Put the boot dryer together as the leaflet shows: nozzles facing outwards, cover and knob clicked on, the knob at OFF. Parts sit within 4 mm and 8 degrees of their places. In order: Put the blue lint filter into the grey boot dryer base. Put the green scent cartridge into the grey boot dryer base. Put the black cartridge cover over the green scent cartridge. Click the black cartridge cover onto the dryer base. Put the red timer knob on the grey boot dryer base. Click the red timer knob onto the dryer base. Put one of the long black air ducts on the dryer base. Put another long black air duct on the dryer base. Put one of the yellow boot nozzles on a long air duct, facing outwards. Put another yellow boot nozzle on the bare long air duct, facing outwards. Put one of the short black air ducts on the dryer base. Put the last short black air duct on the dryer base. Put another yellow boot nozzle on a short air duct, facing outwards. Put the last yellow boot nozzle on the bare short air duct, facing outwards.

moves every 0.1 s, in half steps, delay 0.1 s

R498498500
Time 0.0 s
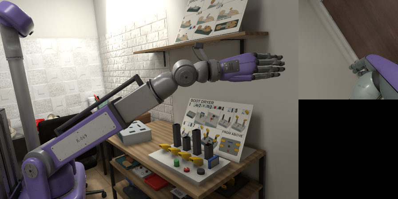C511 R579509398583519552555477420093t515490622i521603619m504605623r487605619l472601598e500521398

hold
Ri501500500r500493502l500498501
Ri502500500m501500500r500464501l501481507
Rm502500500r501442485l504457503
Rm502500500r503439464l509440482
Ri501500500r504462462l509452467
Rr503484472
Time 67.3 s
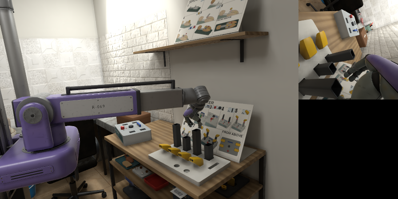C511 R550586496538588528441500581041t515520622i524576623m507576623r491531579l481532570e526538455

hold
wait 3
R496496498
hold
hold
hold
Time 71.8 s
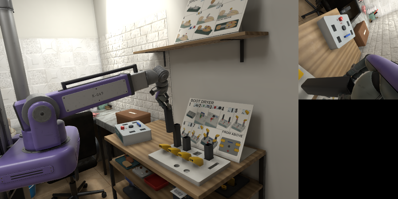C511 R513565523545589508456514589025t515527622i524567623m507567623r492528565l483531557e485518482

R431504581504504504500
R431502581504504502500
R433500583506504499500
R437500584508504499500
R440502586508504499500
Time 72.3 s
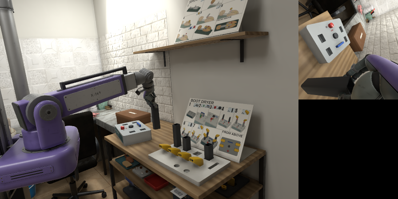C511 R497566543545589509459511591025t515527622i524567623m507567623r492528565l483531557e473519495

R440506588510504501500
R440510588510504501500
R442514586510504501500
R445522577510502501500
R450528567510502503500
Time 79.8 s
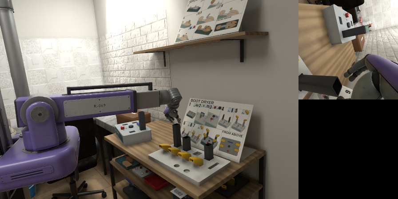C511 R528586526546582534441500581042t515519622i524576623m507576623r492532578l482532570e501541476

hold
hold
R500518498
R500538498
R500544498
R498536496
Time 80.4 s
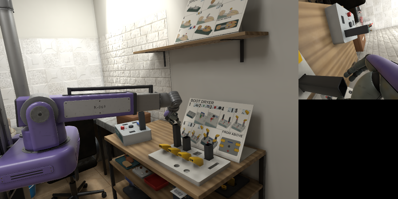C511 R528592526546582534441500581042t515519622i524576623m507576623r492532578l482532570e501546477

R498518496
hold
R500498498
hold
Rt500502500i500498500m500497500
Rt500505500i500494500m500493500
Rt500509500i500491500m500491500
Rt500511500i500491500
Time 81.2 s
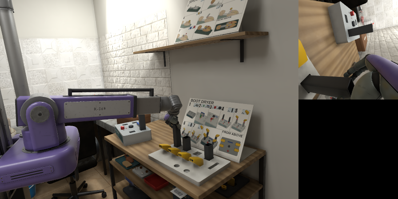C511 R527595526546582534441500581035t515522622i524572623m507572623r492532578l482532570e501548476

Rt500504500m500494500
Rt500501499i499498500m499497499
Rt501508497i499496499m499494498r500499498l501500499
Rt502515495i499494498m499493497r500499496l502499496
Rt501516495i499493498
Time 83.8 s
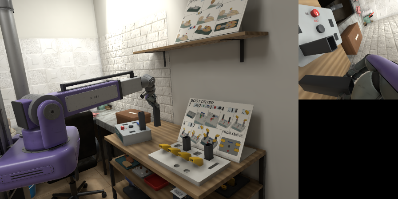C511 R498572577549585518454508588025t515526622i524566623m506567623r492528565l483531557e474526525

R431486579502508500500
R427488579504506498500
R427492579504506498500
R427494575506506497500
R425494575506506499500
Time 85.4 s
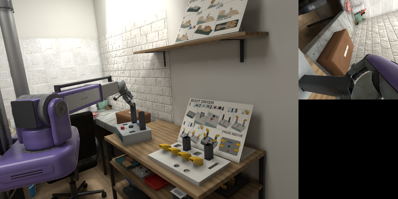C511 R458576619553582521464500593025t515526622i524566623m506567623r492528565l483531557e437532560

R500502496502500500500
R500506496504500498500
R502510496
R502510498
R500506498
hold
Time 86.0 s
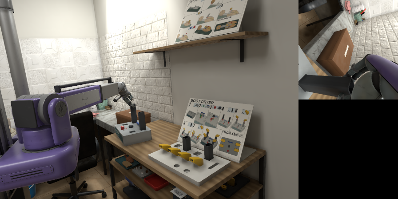C511 R458578619554581522464499593025t515526622i524566623m506567623r492528565l483531557e436535559

hold
hold
R500508498
R500520498
R500526498t502516495m500491497r499501498
R500524498
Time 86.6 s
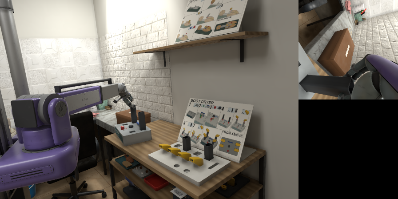C511 R458582619554581522464499593025t515526622i524566623m506567623r492528564l483531557e436538559

R500514496
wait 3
Rt501508498i499496499m499496498r500500499
Rt501500500i501500500m500499500r501500500l501500500
Rt500499500i500501500m500501500r499500500l501500500
Rr499500500l499500500
Rt500499500i500501500m500501500l499500500
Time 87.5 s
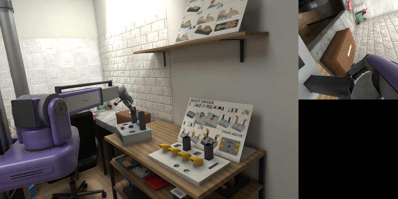C511 R458584619554581522464499593028t515525622i524568623m507568623r492528565l483531556e436540559

Ri500501500m500501500
Rt500495500i500505500m500505500l501500501
Rt500492500i500509500m500510500r500501505l501500507
Rt500490500i500511500m500512499r500501506l500500506
Rt501494500l500501507
Rm500504500r500501503l500500506
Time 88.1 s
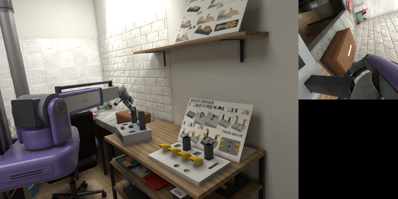C511 R458584619554581522464499593048t514516622i524578623m507579623r492529570l482531562e436540558

Rr500501503l500500506
Rr500501503l500501506
Rr500501503l500501505
Rr500501503l500501502
Rl500501502
R500484498r500500501
R500460498
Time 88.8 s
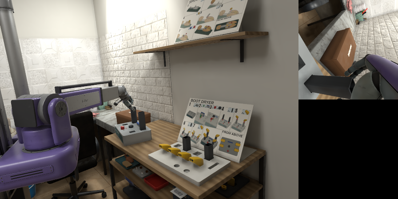C511 R458584619554581522464499593052t515514622i524580623m507582623r492531577l481532570e436539558

R501432492498498504500l501500501
R504412480497494510500
R516410460495492514500
R530422437492490517500
R545450418490490519500
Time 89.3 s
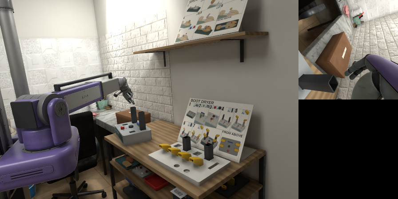C511 R459568615549584522461498592052t515514622i524580623m507582623r492531578l482532571e440525555

R556480406488490517500
R560504406487492515500
R560518406487494513500
R560526406487496511500
R556530406489498511500
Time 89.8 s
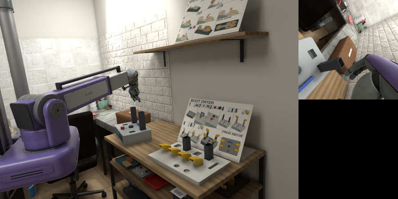C511 R473564590534593516453502588052t515514622i524580623m507582623r492531578l482532571e462519535

R553534405489498511500
R553536403489498511500
R551534403491498509500
R549532403491498509500
R547532401491498509500
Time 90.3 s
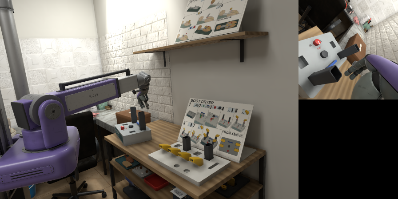C511 R486573566525596510451504587052t515514622i524580623m507582623r492531578l482532571e476525517

R547532399493498509500
R545530397495498509500
R547528399495498507500
R547526401495498507500
R551524401494498505500
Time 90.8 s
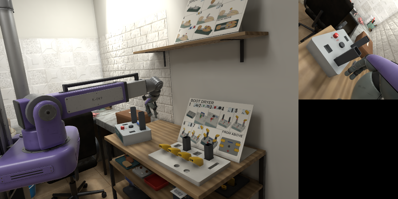C511 R498581540518598506449504586052t515514622i524580623m507582623r492531578l482532571e489531497

R553524403494498505500
R557524404496498502500
R560524408496496502500
R562524410
R564526412496496502500
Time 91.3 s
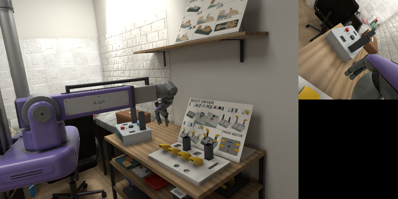C511 R511587518515599504447505585052t515514622i524580623m507582623r492531578l482532571e500535482

R566528410
R566528412498496502500
R564528412500496502500
R562530410500496504500
R560532410500496504500
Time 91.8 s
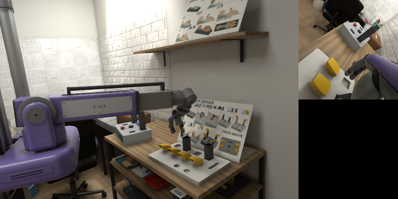C511 R529596494512599504444503583052t515514622i524580623m507582623r492531578l482532571e520543460

R558536410500496502500
R554540411500496502500
R547544421502496502500
R532546439
R519536462500498502500
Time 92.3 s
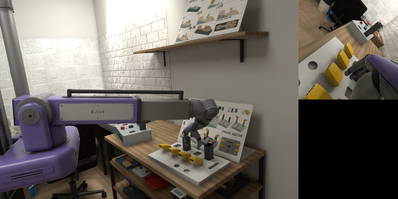C511 R543606472509599507441500580052t515514622i524580623m507582623r492531578l482532571e534553443

R506516483
hold
R498498498
hold
R498512498
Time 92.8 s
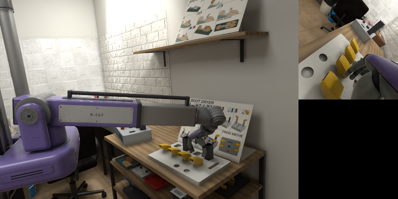C511 R545610469508599507440500580052t515514622i524580623m507582623r492531578l482532571e536556442

R498534498498502498500
R500546500
R500546500
R500532498
R498514498
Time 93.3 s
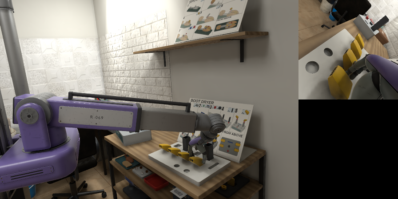C511 R545620469509599505441501581052t515514622i524580623m507582623r492531578l482532571e536564442

hold
hold
hold
Rt500503500i500495500m500496500
Rt500506500i500492500m500493500
Rt500509500i500489500m500490500
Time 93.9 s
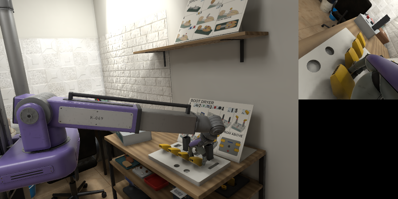C511 R545620469509599505441501581046t515517622i524576623m507578623r492531578l482532571e536564442

Rt500509500i500496500m500494500
Rt500503500i500499500m500494500
Rt500498499i499498500m499498499
Rt500503498i499494499m499495498r500499497l501500498
Rt501511497i499492499m499493498r500499496l502499496
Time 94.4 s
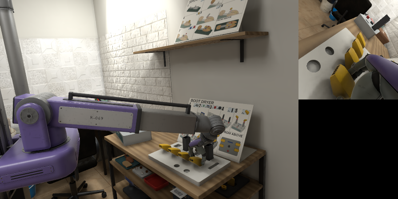C511 R545620469509599505441501581038t515519622i524572623m506572623r492531578l482532571e536564442

Rt501514497r500499496
Rt501516497i499492499m500493499r500499496l502499496
Rm500492498r500499496l501499496
Ri499491499r500499496l501499496
Rr500499496l501499496
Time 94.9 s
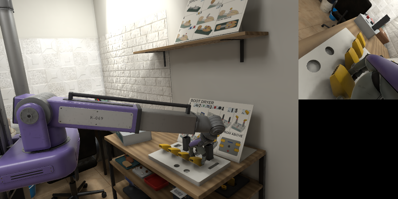C511 R545620469509599505441501581035t515520622i523570623m506570623r492530572l483530564e536564442

Rr500499496l501500497
R500488500r500499496l501500497
R500466500r500499496
R499448516496508498500
R498436544487518495500r500500497l500501499
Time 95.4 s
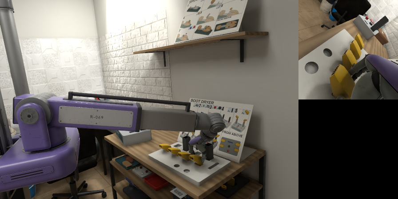C511 R545615470509599504442502582035t515520622i523570623m506570623r492528567l484530559e535559443

R494438569483526494500
R491442581483532492500
R488450587485536489500t500515497r499500497l500501499
R486452592487536489500
R481452596491536489500
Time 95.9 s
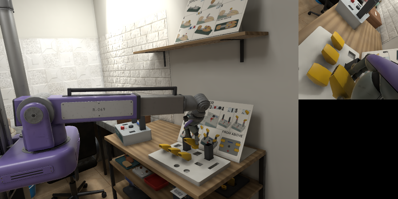C511 R544602488514598488465517592035t515520622i523570623m506570623r492528565l483531557e527546460

R475454601493536489500
R469456599497536490500
R465458600499534492500
R461460598499532494500
R455466599500532496500
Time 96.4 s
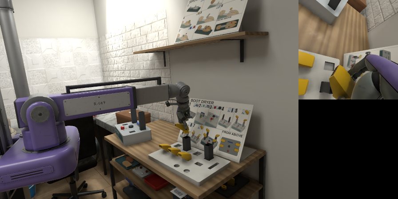C511 R536590516516596476500524597035t514520622i523570623m506570623r492528564l483531556e510534488

R451468597502532496500
R447470597502530498500
R444474594502528498500
R444474594502528498500
R442474592504530498500
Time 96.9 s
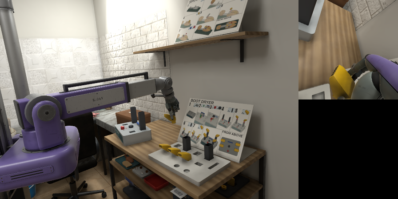C511 R522583542511596473527524593035t514520622i523570623m506570623r492528564l483531556e494528511

R440474592506530497500
R438474590506528497500
R438472590506528497500
R436472588508528497500
R434472586510528497500
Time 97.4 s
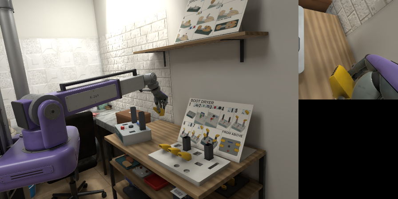C511 R506576566506597475551519584035t514520622i523570623m506570623r492528564l483531556e477523533

R436474584508528497500
R434476586508528497500
R432476587508528497500
R430478585508528497500t502515497r500501499
R427478583508528497500
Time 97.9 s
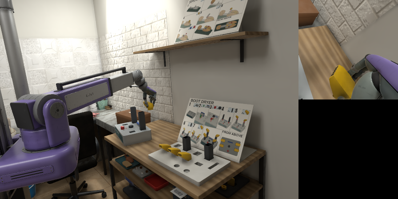C511 R489571589503598480571512569035t514520622i523570623m506570623r492528564l483531556e459519554

R425480581508530497500
R425482579508530497500
R423484579508530495500
R423488575508530495500
R424494569510528495500
